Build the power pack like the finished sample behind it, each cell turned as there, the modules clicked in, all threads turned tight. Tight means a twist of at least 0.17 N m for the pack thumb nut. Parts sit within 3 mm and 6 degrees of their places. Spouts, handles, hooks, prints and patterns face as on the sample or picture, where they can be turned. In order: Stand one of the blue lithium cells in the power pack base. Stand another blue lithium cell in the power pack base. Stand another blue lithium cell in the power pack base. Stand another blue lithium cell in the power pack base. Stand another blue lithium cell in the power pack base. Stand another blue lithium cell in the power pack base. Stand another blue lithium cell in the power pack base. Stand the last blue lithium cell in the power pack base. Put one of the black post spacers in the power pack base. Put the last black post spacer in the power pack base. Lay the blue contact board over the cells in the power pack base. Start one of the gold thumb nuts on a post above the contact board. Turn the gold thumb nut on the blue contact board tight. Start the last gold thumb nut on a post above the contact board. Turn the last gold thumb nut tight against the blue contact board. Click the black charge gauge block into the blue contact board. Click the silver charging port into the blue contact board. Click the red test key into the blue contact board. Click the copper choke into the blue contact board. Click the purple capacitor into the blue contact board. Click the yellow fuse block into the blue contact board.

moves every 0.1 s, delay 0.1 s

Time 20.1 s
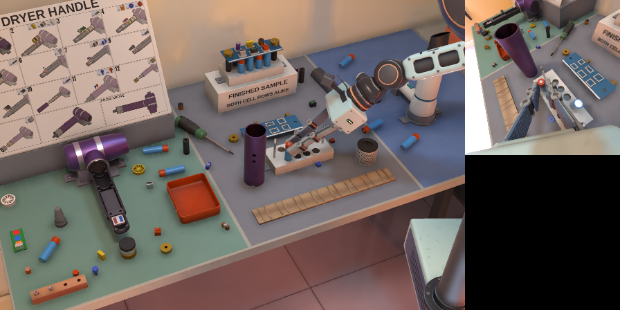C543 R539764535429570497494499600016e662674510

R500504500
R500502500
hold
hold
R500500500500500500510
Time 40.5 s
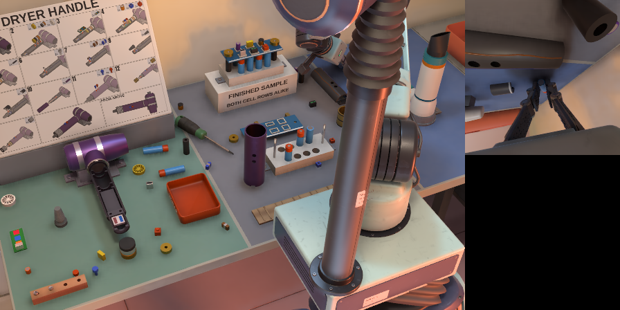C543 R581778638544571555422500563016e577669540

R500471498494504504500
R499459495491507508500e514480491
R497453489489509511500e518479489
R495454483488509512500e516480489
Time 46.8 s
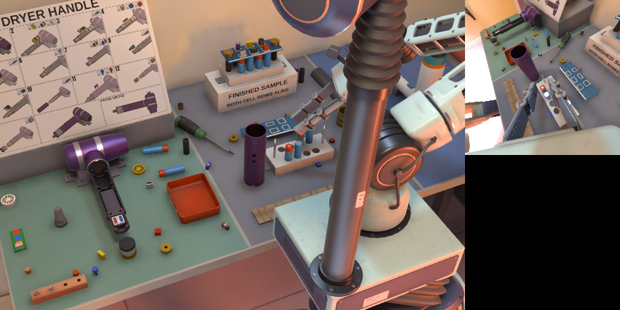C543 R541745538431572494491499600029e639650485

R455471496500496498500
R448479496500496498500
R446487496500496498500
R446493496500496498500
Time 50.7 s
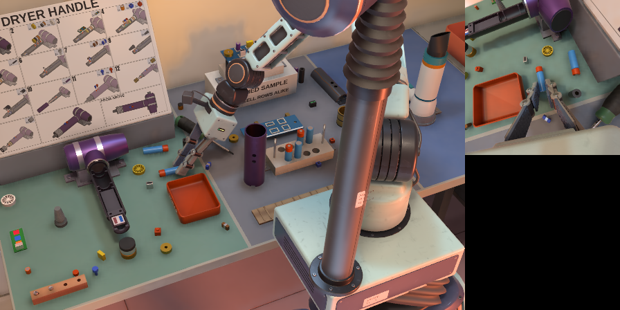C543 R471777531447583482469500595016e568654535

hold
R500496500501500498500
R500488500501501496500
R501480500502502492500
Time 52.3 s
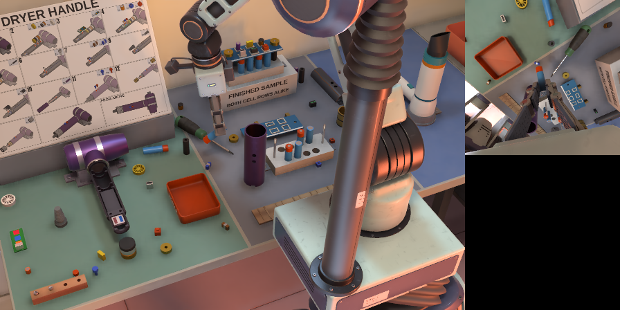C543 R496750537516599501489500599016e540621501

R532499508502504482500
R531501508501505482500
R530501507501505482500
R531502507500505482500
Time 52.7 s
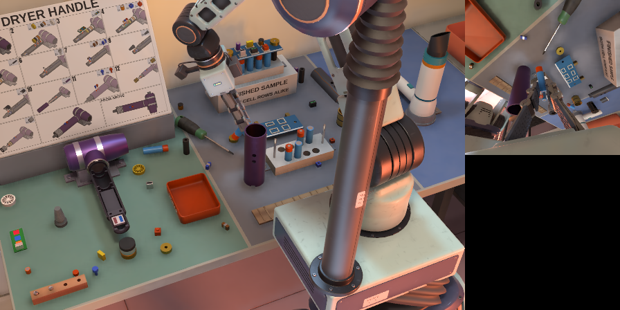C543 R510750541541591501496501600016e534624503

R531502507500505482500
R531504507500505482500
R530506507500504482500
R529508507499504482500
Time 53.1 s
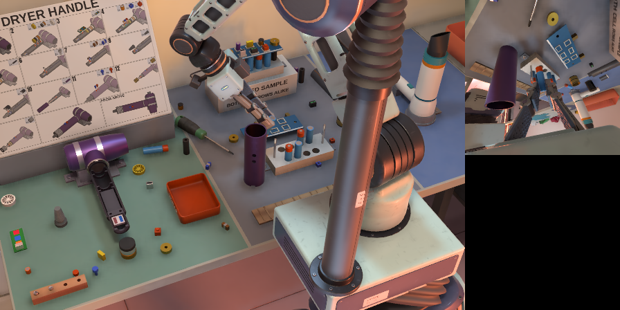C543 R523751544564577497504501600016e527632508

R526512507499505482500
R520516504499504485500
R512518502499503489500
R505514501499501493500
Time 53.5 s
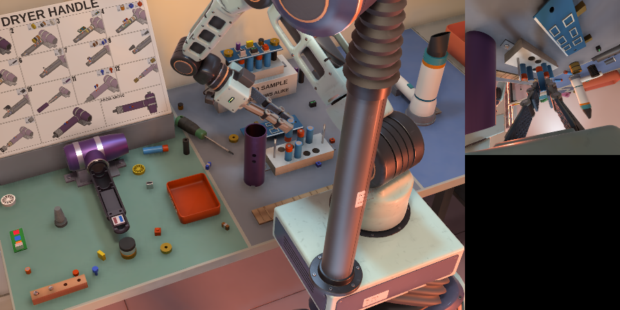C543 R533757546580559491511501599016e519646515

R501509500
R500504500
hold
hold
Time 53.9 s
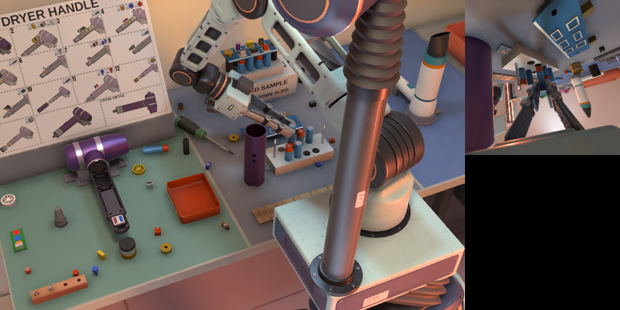C543 R534761546583555490511501599016e516652517

hold
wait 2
R500502500
R500504499499500501500
R500504499
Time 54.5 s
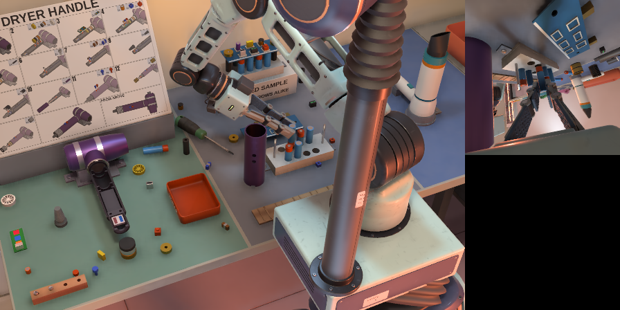C543 R534761546583555490511501599016e516652517

R500503500
R500504500
R500505500
hold
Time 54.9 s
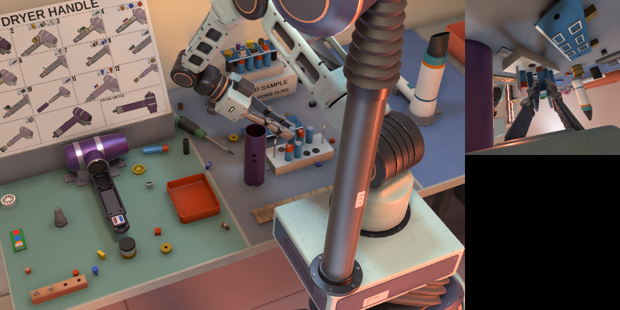C543 R534763546582556489511502599016e516653517

hold
R500500500
hold
R500501500
R500502500
R500504500
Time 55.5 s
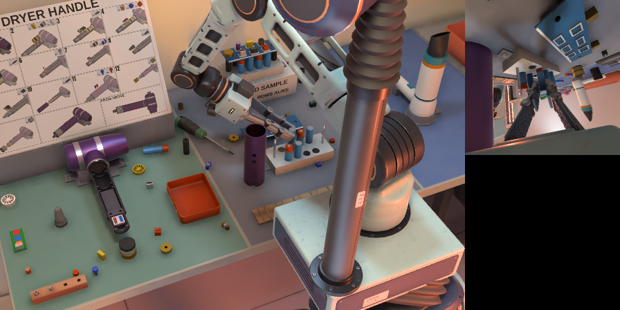C543 R534764546582556489511502599016e516654518

R500507500
R500508500
R500506500
R500504500
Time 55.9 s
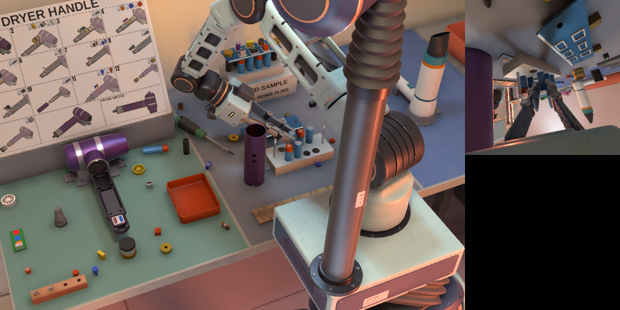C543 R534767546582556489511502599016e515656518

hold
hold
R500502500500500500510
R500501500500500500507
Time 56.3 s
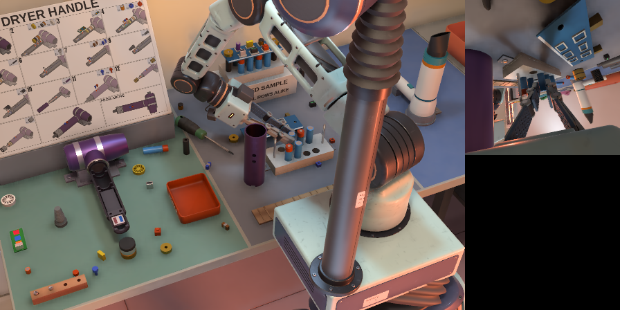C543 R534767546583555489511502599016e515657518

hold
hold
R500494500
R500484500
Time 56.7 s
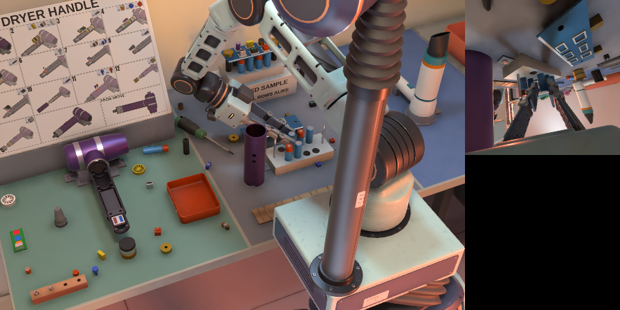C543 R534767546583555489511502599023e515657518

R496478500500500503500
R487478501501499508500
R479484501502498513500
R472492501502497516500e517474492
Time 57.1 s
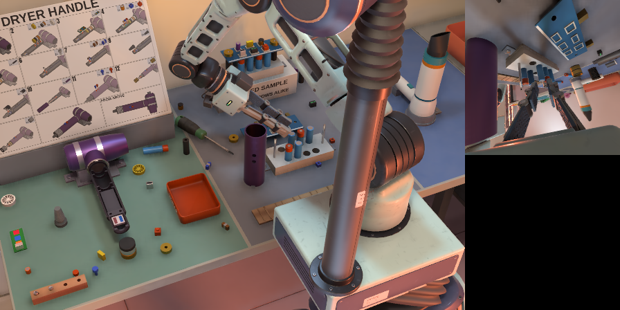C543 R530758546578562491510502599023e518649516

R470497501501496518500
R468499502501496518500
R468499502501497518500
R469500502501497518500
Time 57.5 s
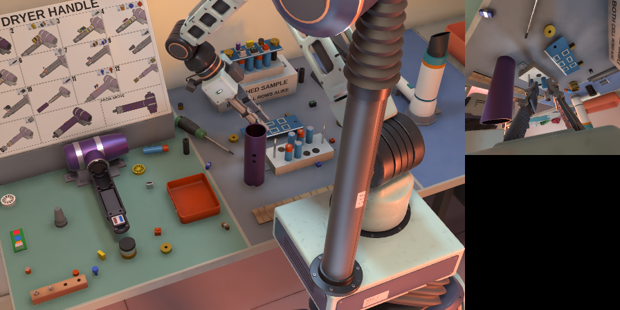C543 R517757547559581497504501600023e524638512

R469500502501497519500
R468500502500496519500
R469500502500496518500
R468500502500497518500
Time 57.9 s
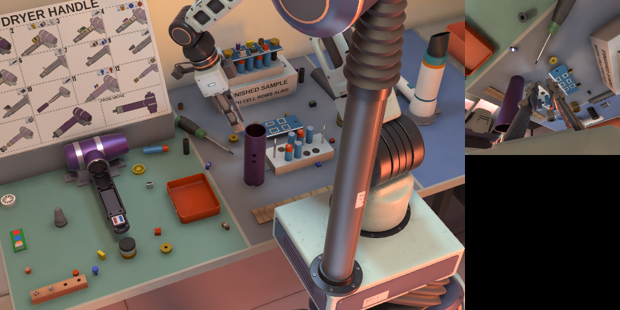C543 R503757548534594500498501600023e531632510

R468501501499497519500
R469501502499496519500
R468502502499496519500
R468502501499497518500
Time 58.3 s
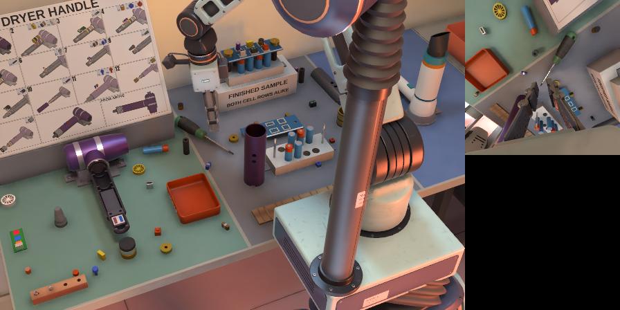C543 R489757548507600500493501600023e538629511

R469504501498497518500
R469505501498496519500
R470507502498496519500
R470509501497496519500
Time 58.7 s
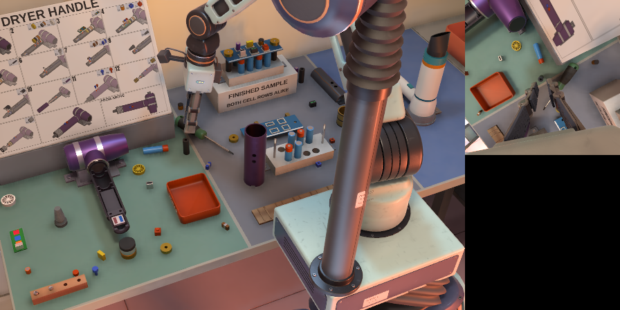C543 R475759549480598497487500599023e545631516

R471513501497497519500
R474516501497497518500
R480519500497497516500
R488521500497497514500
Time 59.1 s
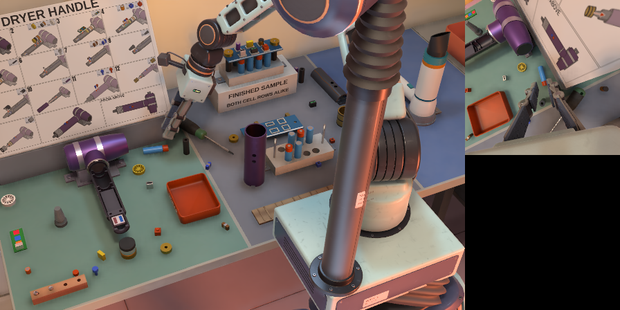C543 R462764549455589491482501598023e554642527

R495517500498498510500
R499510500
R499504499
R500502499
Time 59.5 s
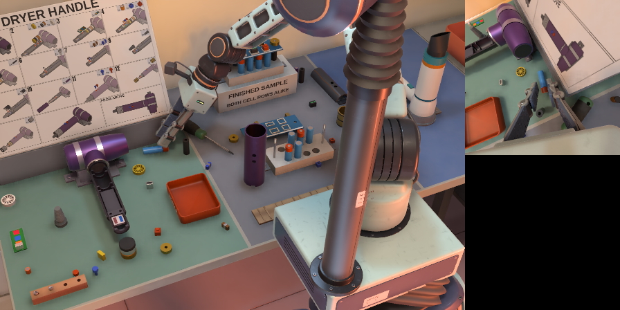C543 R460770549445583488480501598023e562655535

hold
hold
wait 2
R500504500
R500509500
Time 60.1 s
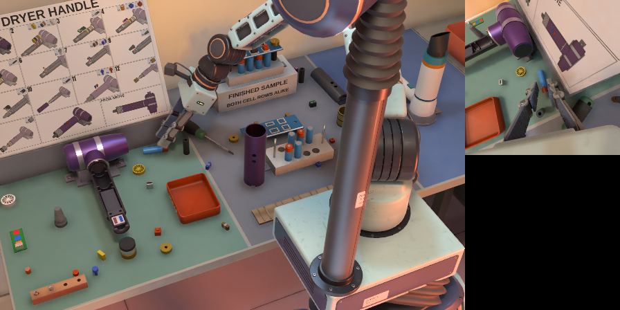C543 R460770549445583488480501598023e562655535

R500512500501500500500
R500513500
R500510500
R500507500
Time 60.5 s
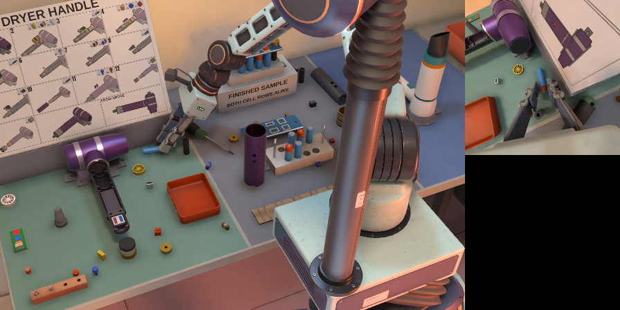C543 R460775549445583489480500598023e561658537

hold
R500501500
hold
hold
R500500500500500500477
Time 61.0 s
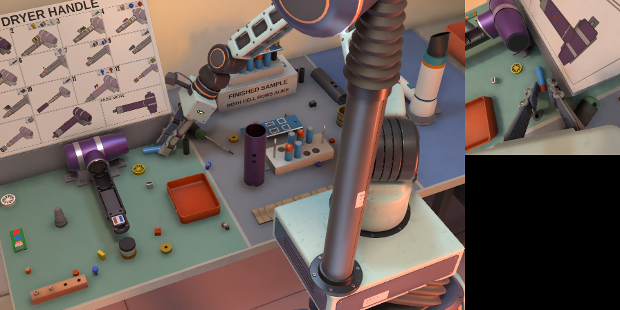C543 R460777549445583489480500598023e560659537

hold
hold
hold
hold
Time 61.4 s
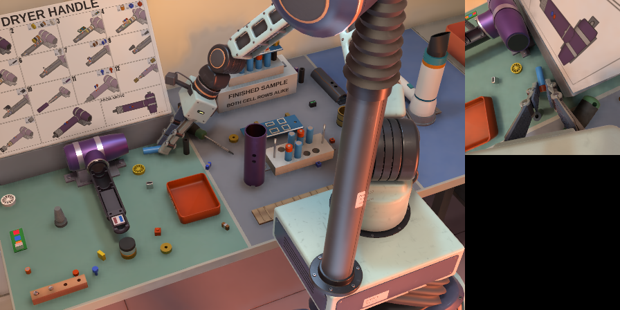C543 R460777549445583489480500598016e560659537

hold
R500496500500500498500
R501488500501501496500
R502479500501503492500
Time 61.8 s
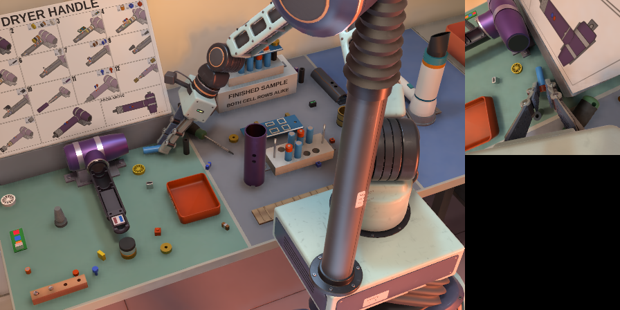C543 R460776549447584489480500598016e560658537

R504472500502504487500
R508470500503505484500
R512470500503505483500
R517472499502506482500
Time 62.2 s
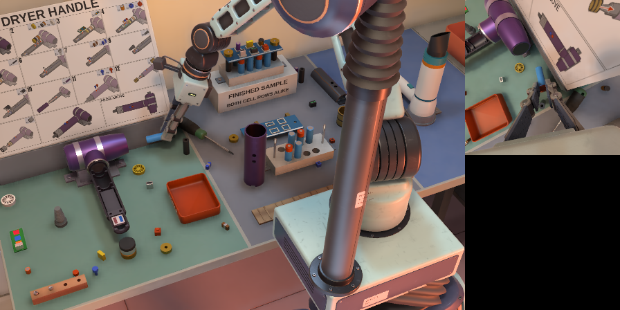C543 R463764549463593495487500599016e549642526

R522476499501506482500
R526480499501505482500
R529483499501505482500
R530488498501506482500
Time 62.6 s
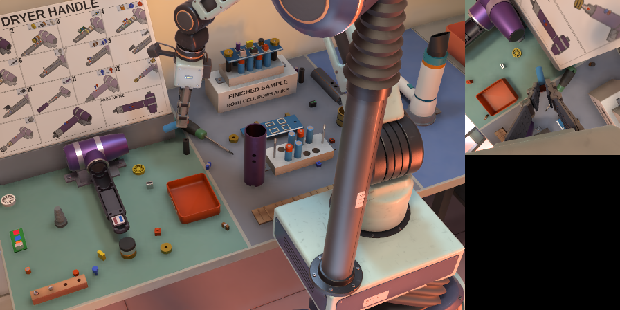C543 R473754549489599499495500600016e540630513

R532492498500506482500
R532494498499505482500
R533496498499505481500
R533499497499506481500
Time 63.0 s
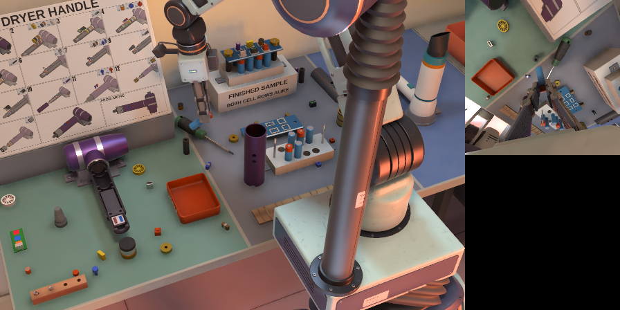C543 R487750548515599499503501600016e534628507

R534500498499506482500
R533500498498505483500
R533501497498505482500
R533502497497505482500
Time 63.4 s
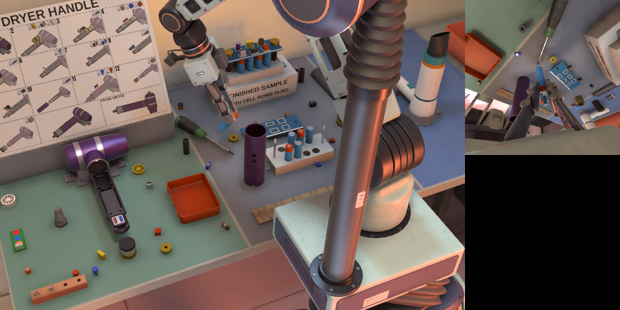C543 R502750547541591494512501599016e529631508

R532502498497505482500
R533504497497506482500
R532506497497506483500e490521513
R532508497496505483500
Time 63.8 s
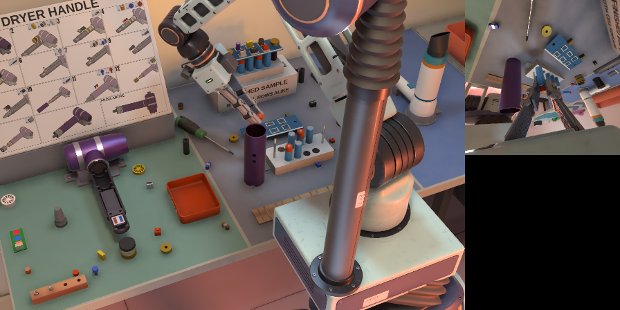C543 R516751546563576486521501598016e523638511

R529512498495505483500
R522516498496505485500
R513518499497503488500
R506514499498501493500
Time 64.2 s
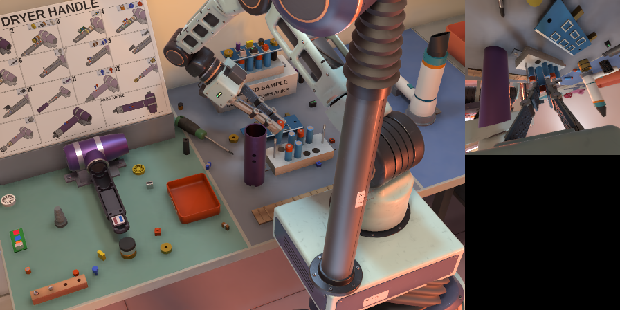C543 R527757545577559477528501596016e518651518

R502509499
R500504500
R500501500501500501500
hold
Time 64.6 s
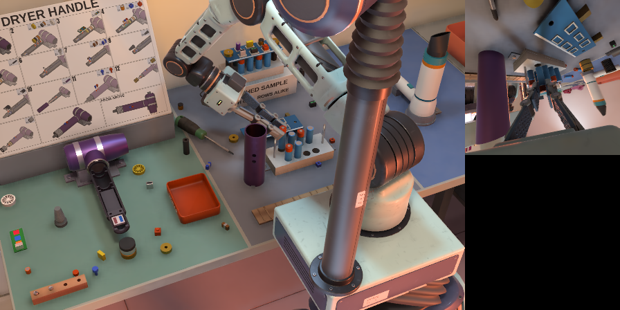C543 R528761545580555476529501596016e515657519

hold
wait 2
R500503500
R500505499
R500504499
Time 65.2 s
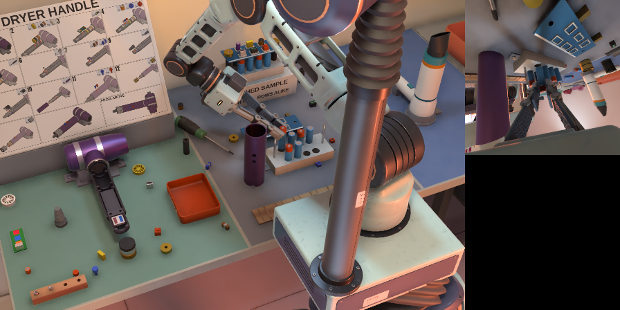C543 R528761545579556476529501596016e516657519

R500503500
R500504500
R500505500
hold
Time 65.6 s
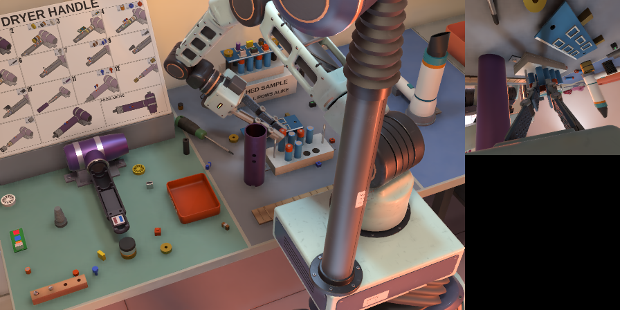C543 R528763544580556476529501596016e515658520

hold
hold
R500502500
R500505500
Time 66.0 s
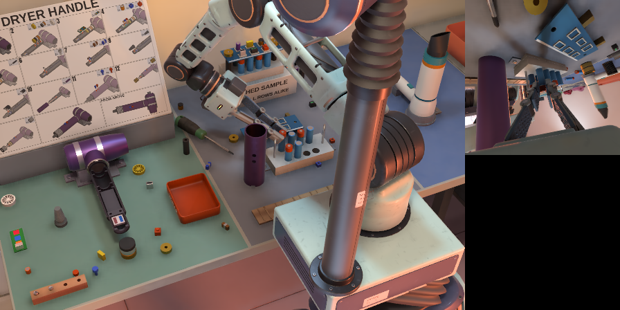C543 R528764544580556476529501596016e515659520

R500507500
R500507500
R500506500
R500504500
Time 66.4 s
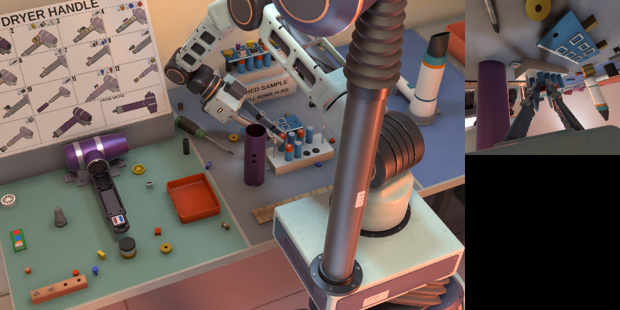C543 R528766544580555476529501596016e514661520

R500502500
hold
hold
R500501500500500500510
R500501500500500500507
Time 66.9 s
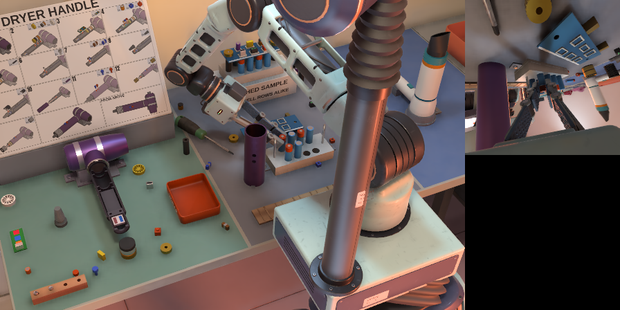C543 R528767544580555476529501596016e514662521

hold
hold
R500494500
R500483500
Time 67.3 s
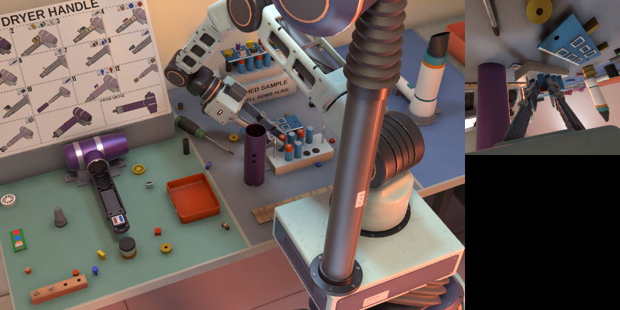C543 R528767544580555476529501596023e514662521

R500473500500501501500
R501469500500502501500
R504473501501506503500
R509484503503512506500
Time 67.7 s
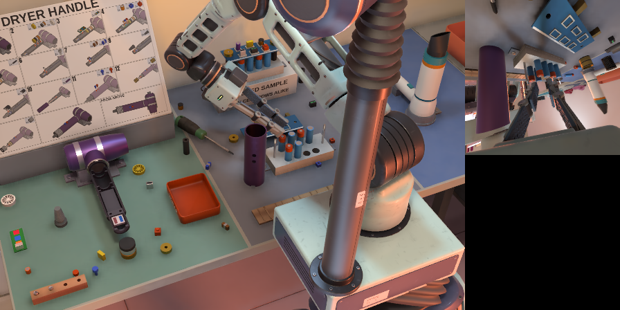C543 R529756544578557474531501595023e517654518

R515491505503516508500
R517494506504516509500
R517496506505516509500
R517497506506517508500
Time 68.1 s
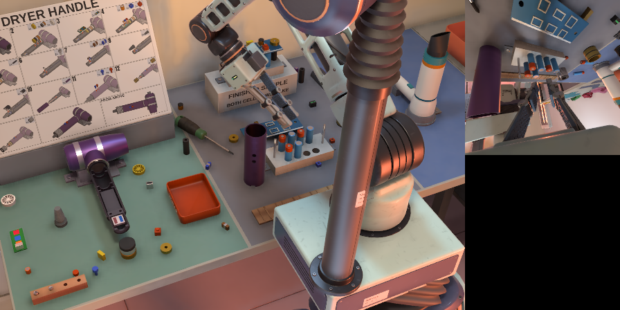C543 R535752547563568462551500586023e527646520

R517498506506516508500
R517498506506516508500
R518498507507516507500
R517500507507516506500
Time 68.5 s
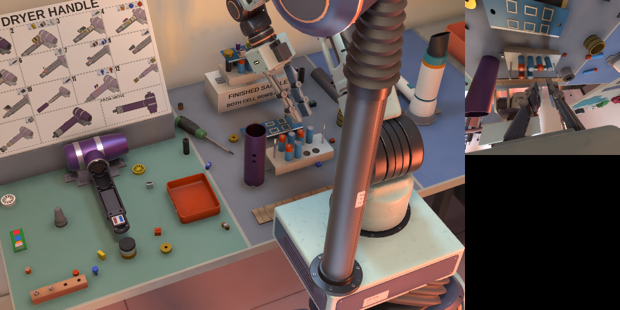C543 R542751549544578455571500570023e539639521

R517500507508516506500
R518499507508516506500
R517499507509516505500
R517500507509516505500
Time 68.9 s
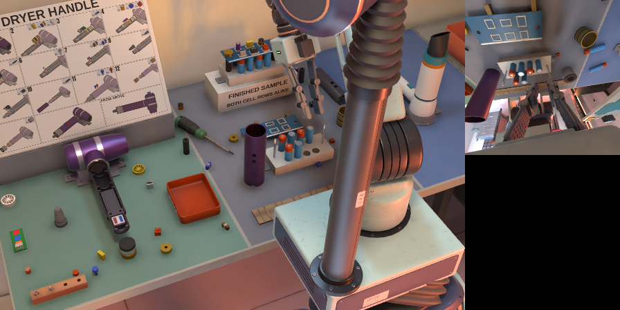C543 R550751552526586457586500551023e549633519

R518500507509516504500
R518500507509516503500
R518500507510516503500
R518500507510516503500
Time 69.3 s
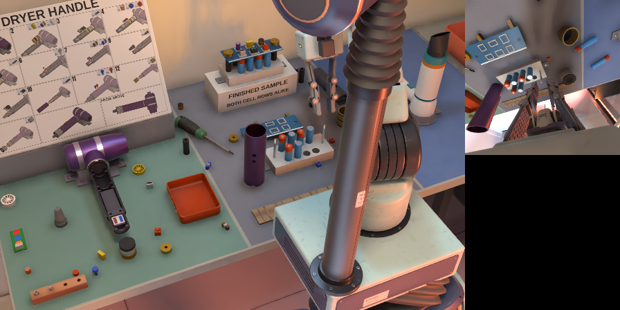C543 R557751555511593465596500528023e557627515

R518500507510516502500
R517501507510516501500
R518502507510516500500
R518502507510516500500
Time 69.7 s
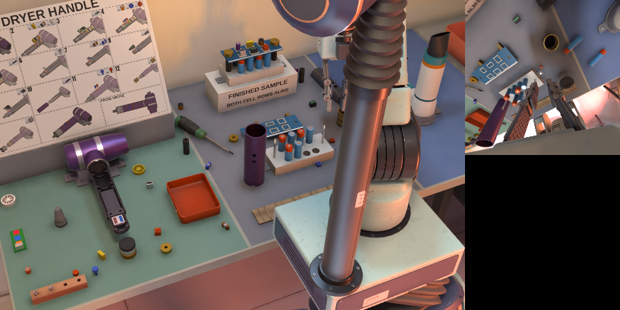C543 R565751558501598478600500504023e563623510

R518503507510516499500
R518504507510516498500
R517505507509516498500
R517505507509516498500
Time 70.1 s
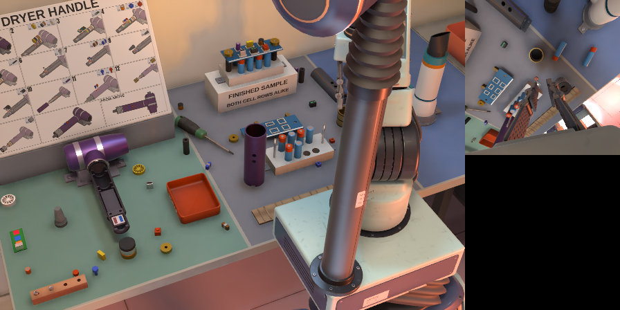C543 R573753562499600493598499479023e566619506

R517506507510516497500
R517508507510516496500
R515510506509516495500
R514512505509516495500
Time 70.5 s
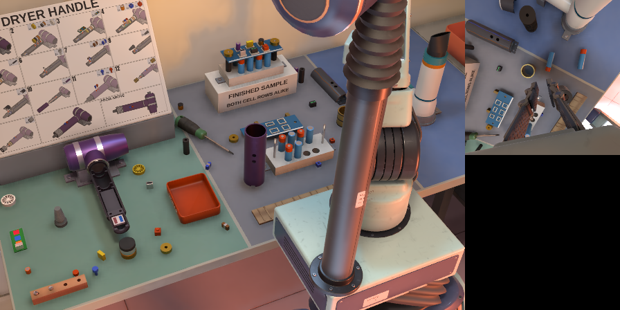C543 R581756565504600507590500456023e566618505

R512513505508516495500
R512514504508516494500
R510516504508516493500
R506517503507516493500
